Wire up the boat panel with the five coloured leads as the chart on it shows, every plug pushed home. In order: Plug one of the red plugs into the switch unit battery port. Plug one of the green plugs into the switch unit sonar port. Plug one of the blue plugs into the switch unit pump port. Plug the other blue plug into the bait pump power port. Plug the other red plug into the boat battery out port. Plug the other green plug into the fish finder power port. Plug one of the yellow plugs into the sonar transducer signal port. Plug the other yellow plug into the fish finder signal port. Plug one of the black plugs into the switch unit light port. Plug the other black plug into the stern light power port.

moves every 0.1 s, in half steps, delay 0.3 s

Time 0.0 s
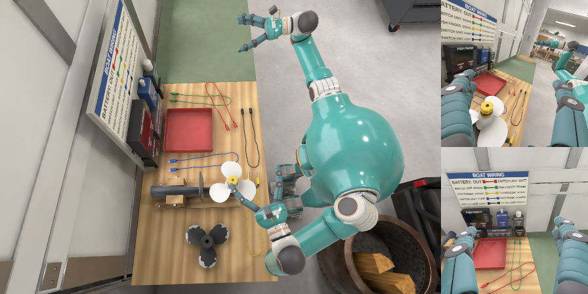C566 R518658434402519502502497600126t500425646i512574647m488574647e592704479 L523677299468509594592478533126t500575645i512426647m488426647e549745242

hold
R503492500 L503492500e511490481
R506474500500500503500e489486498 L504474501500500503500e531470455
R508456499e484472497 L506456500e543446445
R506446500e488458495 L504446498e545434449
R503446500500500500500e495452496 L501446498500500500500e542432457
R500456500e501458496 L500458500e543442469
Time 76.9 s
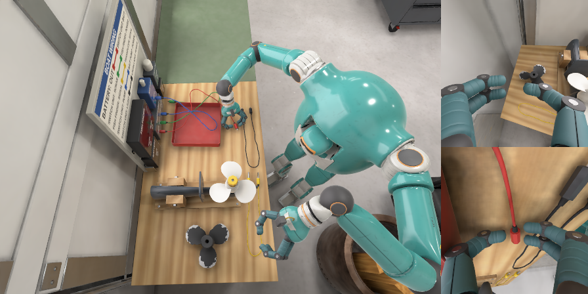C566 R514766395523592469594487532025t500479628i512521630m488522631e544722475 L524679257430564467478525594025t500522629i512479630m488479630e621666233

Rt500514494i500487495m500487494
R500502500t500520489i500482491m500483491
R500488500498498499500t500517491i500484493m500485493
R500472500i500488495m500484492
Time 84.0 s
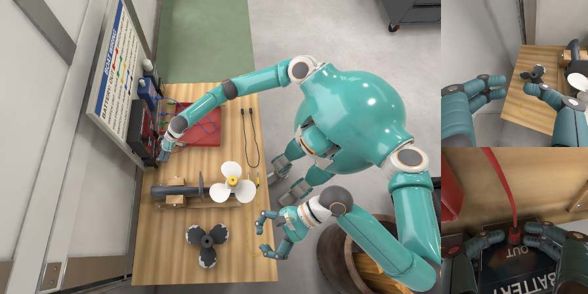C566 R425757355449584481505481402028t500477629i512523631m488520630e507721418 L523679258430564467478525594025t500522629i512479630m488479630e621666233

R563454525500502500500m500499500
R577442540500504500500
R579436555503506503500e520502568
R577438570502508507500m500499499
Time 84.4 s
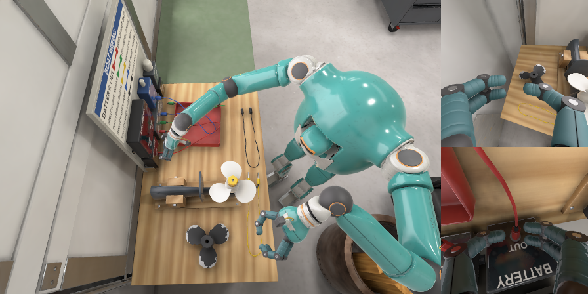C566 R431752357448584481505481402027t500478629i512521631m488523631e508722422 L523679257430564467478525594025t500522629i512479630m488479630e621666233

R571442583501510511500
R566450592502510513500
R555456601502510513500
R544466607501510511500
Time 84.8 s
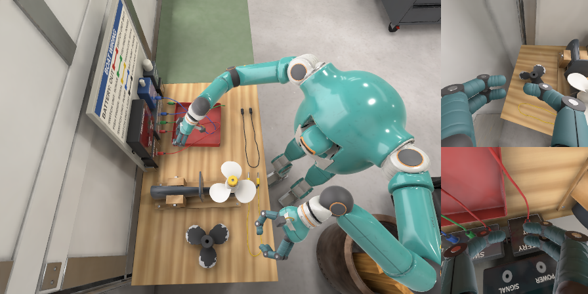C566 R448739370444581484501482402026t500478629i512521631m488521631e513722437 L523679257430564467479525594025t500522629i512479630m488479630e621666233

R531476614500510503500e563488586
R517486618500510494500e563490574
R499500621500508484500e555490561
R486516617501506477500e541490544
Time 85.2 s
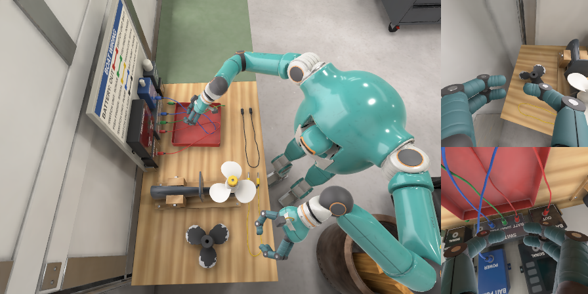C566 R459730392436576489496482402026t500478629i512521631m488521630e523719458 L523679258430564467479525594025t500522629i512479630m488479630e621666233

R466530609500506473500
R450544597501506472500
R433560577503506476500
R422568557502506483500
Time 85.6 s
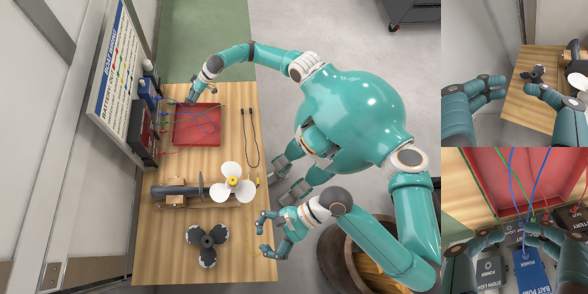C566 R458731418446584492488483402026t500478629i512521631m488521630e535717471 L523679258430564467479525594025t500522629i512479630m488479630e621666233

R415572527501504490500
R419570501501502496500
R434556485
R453536478
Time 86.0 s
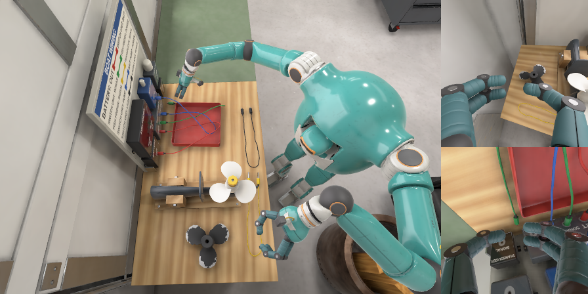C566 R444745434460592494482486403026t500478629i512521631m488521630e532715470 L523679258430564467478525594025t500522629i512479630m488479630e621666233

R475516483
hold
hold
hold
